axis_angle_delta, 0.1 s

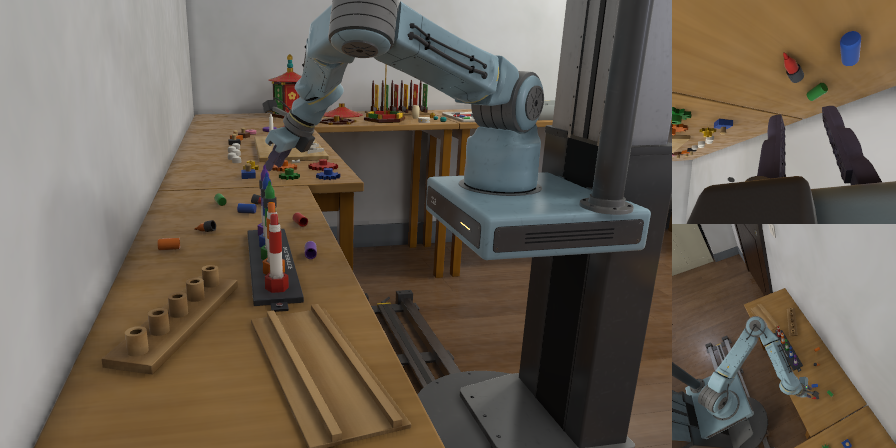R 506 -178 101, 44 -30 -84, 57 82 0, 33. Base. Camera 595 1098 361, -16 -94 -30, -99 17 0

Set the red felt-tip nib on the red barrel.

position: 1.9 -1.8 -2.6; rotation: -0.09 -0.24 0.97 14.0
base: 0.0 0.0 0.0
